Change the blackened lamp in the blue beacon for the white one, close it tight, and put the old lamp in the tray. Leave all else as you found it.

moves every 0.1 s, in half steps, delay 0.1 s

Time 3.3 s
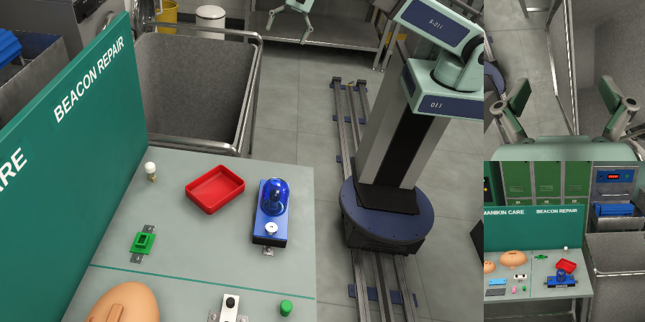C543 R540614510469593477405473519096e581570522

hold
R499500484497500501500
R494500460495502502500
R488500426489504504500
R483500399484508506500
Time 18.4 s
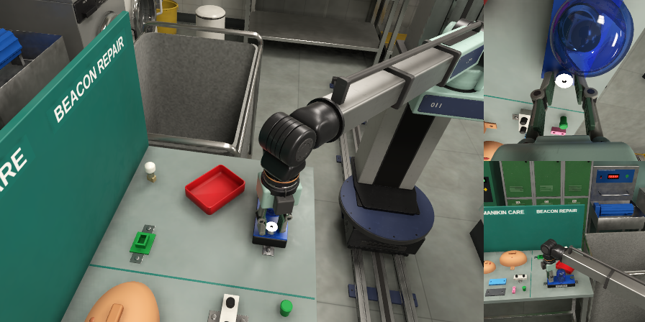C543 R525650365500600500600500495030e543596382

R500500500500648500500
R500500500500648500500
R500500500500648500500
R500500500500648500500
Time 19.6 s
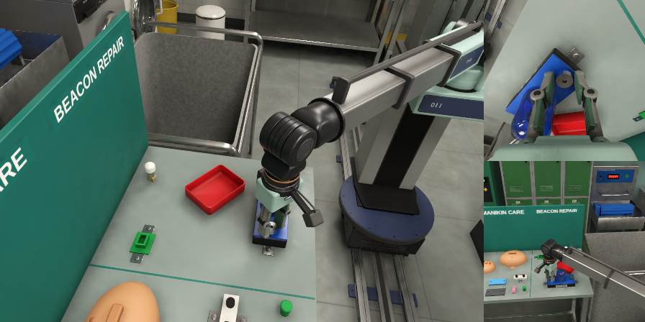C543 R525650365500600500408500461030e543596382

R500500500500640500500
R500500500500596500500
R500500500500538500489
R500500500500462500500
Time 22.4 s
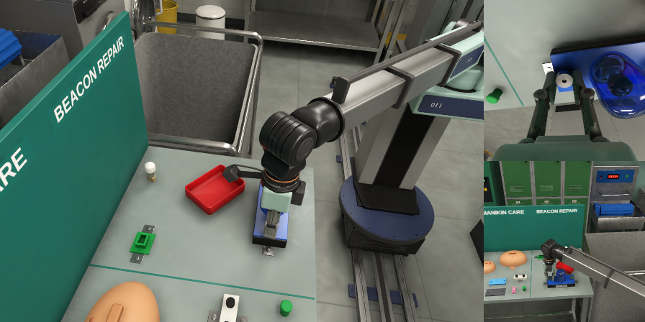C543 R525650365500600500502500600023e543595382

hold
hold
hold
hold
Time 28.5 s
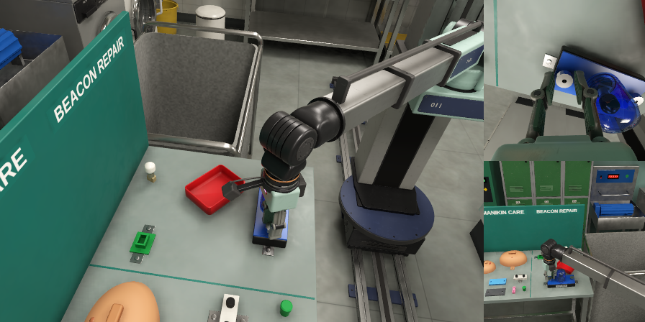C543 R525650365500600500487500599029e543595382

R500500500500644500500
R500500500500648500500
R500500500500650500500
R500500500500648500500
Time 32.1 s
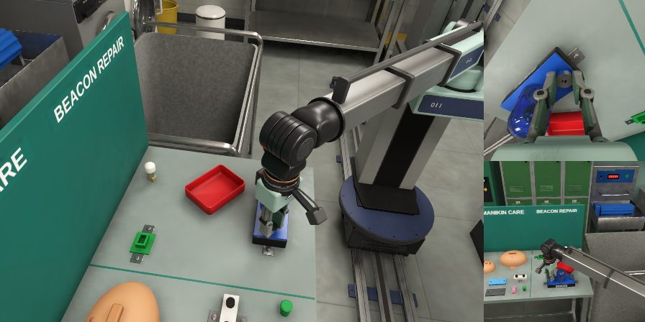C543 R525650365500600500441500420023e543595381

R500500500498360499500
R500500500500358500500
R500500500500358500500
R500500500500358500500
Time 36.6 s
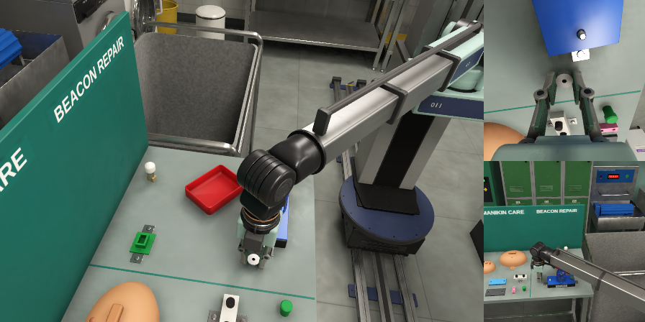C543 R516659350499600500595501470026e534603368

hold
hold
hold
R499474502500502500500
R500446504500512500500
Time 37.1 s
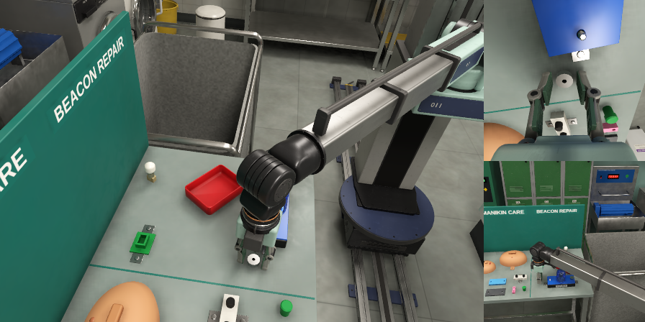C543 R516658350500600500595500470036e534602368

R504414515500548500500
R508396526500588500500
R512386536500620500500
R514384542500634500497
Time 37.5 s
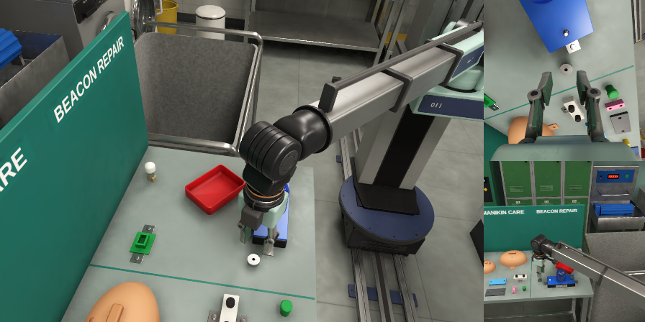C543 R517641354500600500574500433036e535587371

R515392549500638500500
R516400556500640500500
R519416568500640500500
R523434579500642500497
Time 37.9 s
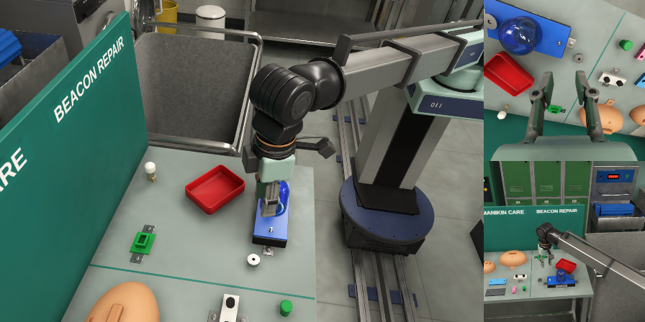C543 R520623364499600500500500400033e538571380

R526458591500642500500
R529482599500642500500
R528510597500640500500
R525536589500640500500
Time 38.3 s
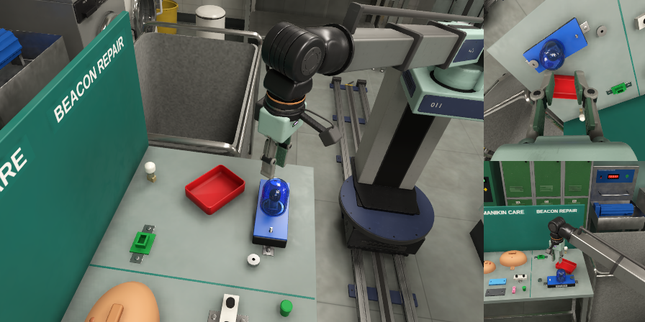C543 R524618380500600500424500435030e543567396

R521566574500640500500
R517586563500640500500
R515598553500638500500
R515602544500630500500
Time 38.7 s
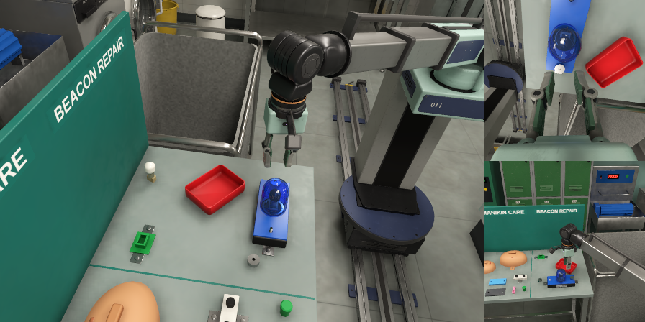C543 R528632392500600500401500513030e547579408

R512588536500610500500
R509568528500586500500
R503540517500552500500
hold
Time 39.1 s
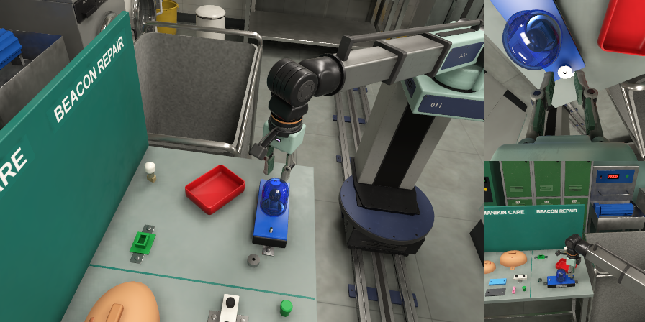C543 R530645398500600500423500564030e549591413

hold
hold
hold
R500512500
R501524498
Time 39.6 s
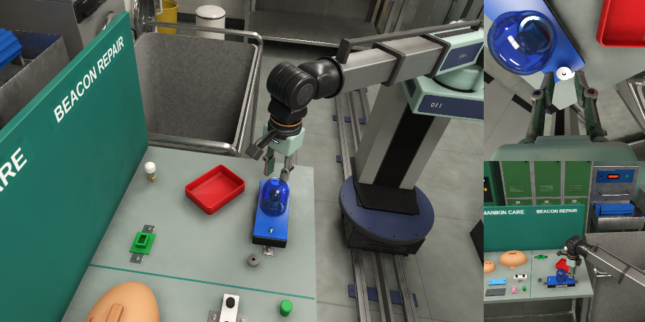C543 R529645398500600500425500566030e549592413

R501532498
R501528498500500500483
R500518500
hold
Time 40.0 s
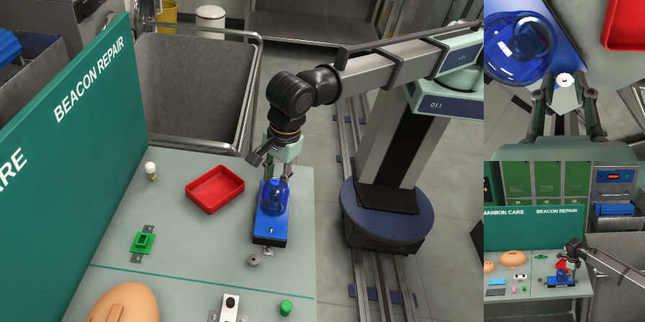C543 R530650398500600500425500566024e549596413

hold
R500504500500492500500
R500504500500452500500
R500504500500406500500
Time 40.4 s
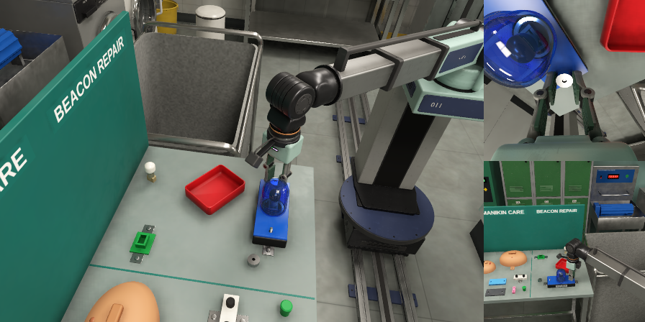C543 R530650398500600500420500560024e549596413

R500504500500370500500
R500504500500358500500
R500504500500356500500
R500504500500356500500
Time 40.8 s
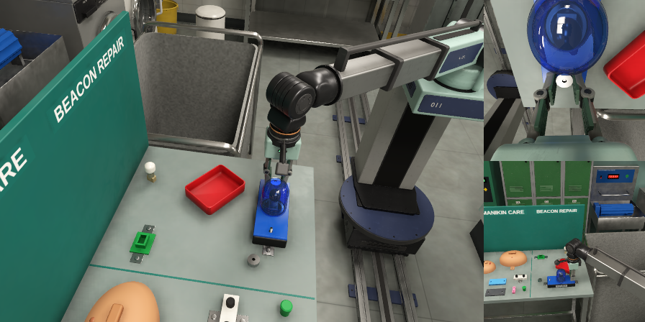C543 R530650398500600500401500485024e549596413

R500504500500354500500
R500504500500354500500
R500504500500354500500
R500504500500354500500
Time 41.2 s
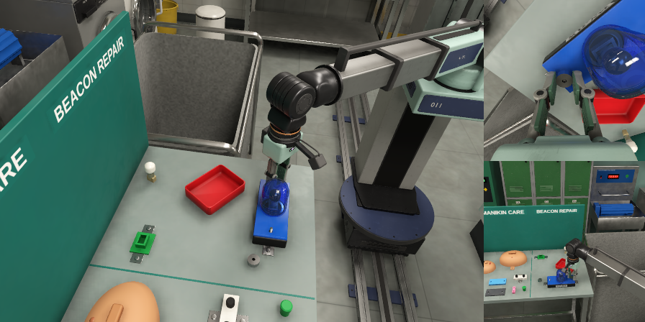C543 R530650398500600500447500415024e550596413

R498504499500354500500
R498504499500354500500
R498504499500356500500
R498504499500356500500
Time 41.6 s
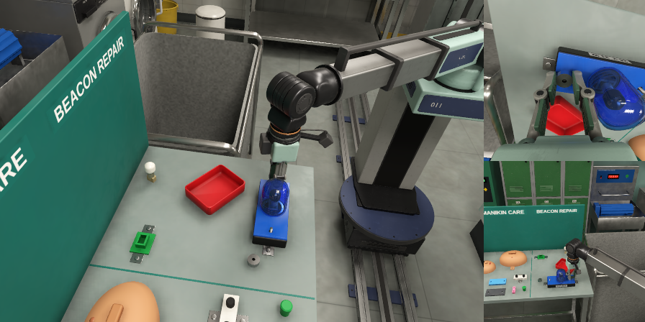C543 R530650398500600500531500405024e550596413

R498504499500354500500
R498504499500354500500
R498504499500354500500
R498504499500356500500
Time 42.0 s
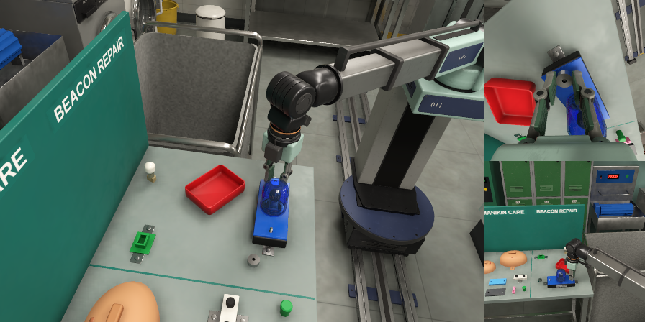C543 R530650398500600500593500462024e550596413

R499504497500354500500
R499504497500354500500
R501504498500354500500
R501504498500356500500
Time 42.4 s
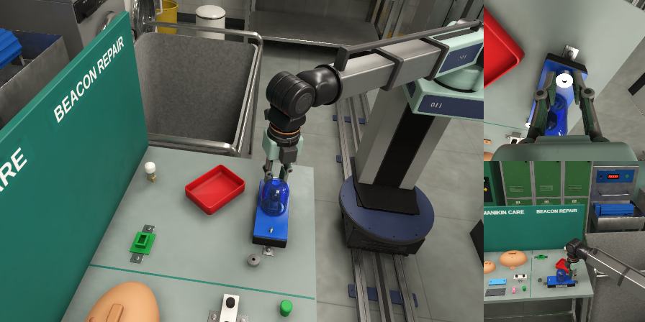C543 R530650398500600500589500546024e549596413

R501504498500354500500
R501504498500354500500
R501504498500354500500
R501504498500364500500
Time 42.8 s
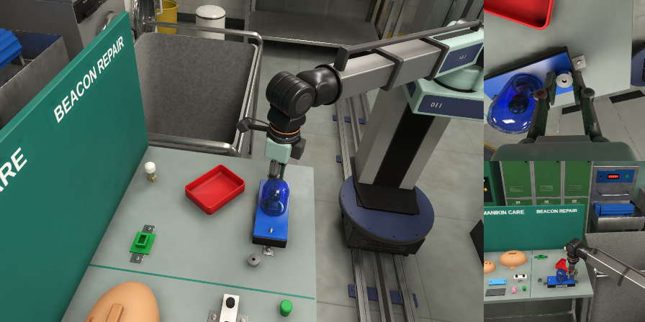C543 R530650398500600500522500597024e549596413

R500504500500406500500
R500504500500460500510
R500504500500536500506
R500502500500594500500
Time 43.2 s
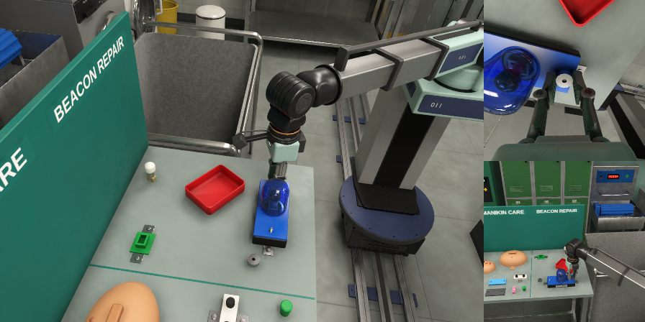C543 R530651398500600500490500599034e549596413

R500498500500632500500
R500498500500644500500
R500500500500648500500
R500500500500648500500
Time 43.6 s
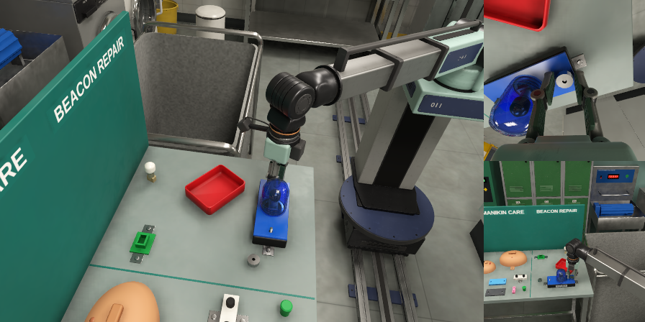C543 R530650398500600500566500575030e549596413

R500500500500648500500
R500500500500648500500
R500500500500648500500
R500500500500648500500
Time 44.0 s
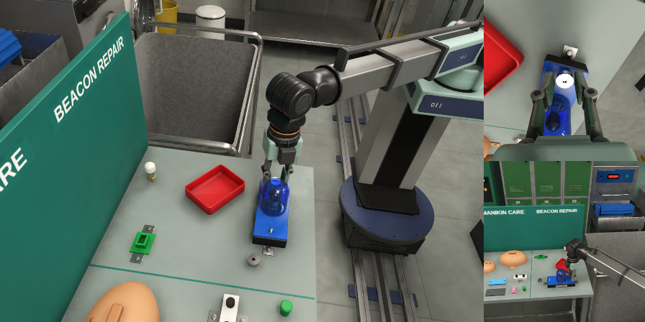C543 R530650398500600500600500496030e550596413

R500500500500648500500
R500500500500648500500
R500500500500648500500
R500500500500648500500
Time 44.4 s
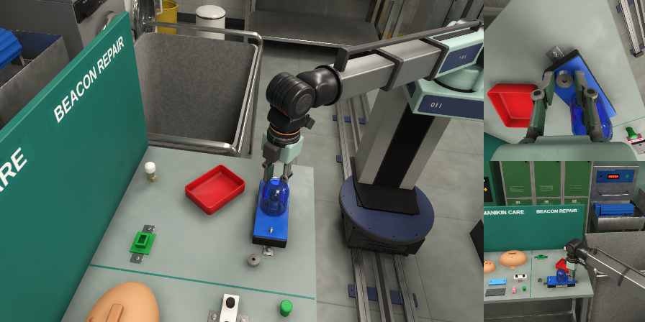C543 R530650398500600500559500420030e550596413

R500500500500648500500
R500500500500648500500
R500500500500648500500
R500500500500650500500
